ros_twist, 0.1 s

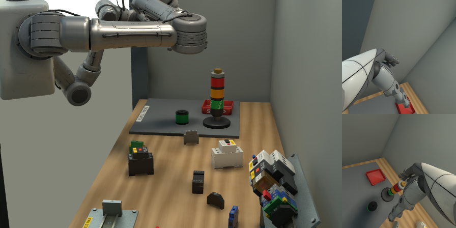R 628 -7 308, 0 0 -100, 99 -14 0, 104, tips 9 -10 133, 25 112 135, 6 113 135, -11 113 131. L 650 246 345, 62 -66 -42, -74 -67 -4, 104, tips 9 10 133, 25 -112 135, 6 -114 135, -11 -113 131. Base. Camera -206 -1614 656, 41 85 -32, 90 -44 -1

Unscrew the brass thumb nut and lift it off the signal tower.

right_twist: {linear: {x: 0.000, y: 0.000, z: 0.000}, angular: {x: 0.00, y: 0.00, z: 0.00}}
right_gripper: {position: 0.104}
right_thumb: {thumb_x: 0.000, thumb_y: 0.000, thumb_z: 0.000}
right_index: {index_x: 0.000, index_y: 0.000, index_z: 0.000}
right_middle: {middle_x: 0.000, middle_y: 0.000, middle_z: 0.000}
right_ring: {ring_x: 0.000, ring_y: 0.000, ring_z: 0.000}
left_twist: {linear: {x: 0.075, y: -0.325, z: -0.013}, angular: {x: 0.26, y: 0.01, z: -0.60}}
left_gripper: {position: 0.104}
left_thumb: {thumb_x: 0.000, thumb_y: 0.000, thumb_z: 0.000}
left_index: {index_x: 0.000, index_y: 0.000, index_z: 0.000}
left_middle: {middle_x: 0.000, middle_y: 0.000, middle_z: 0.000}
left_ring: {ring_x: 0.000, ring_y: 0.000, ring_z: 0.000}
cmd_vel: {linear: {x: 0.000, y: 0.000}, angular: {z: 0.00}}
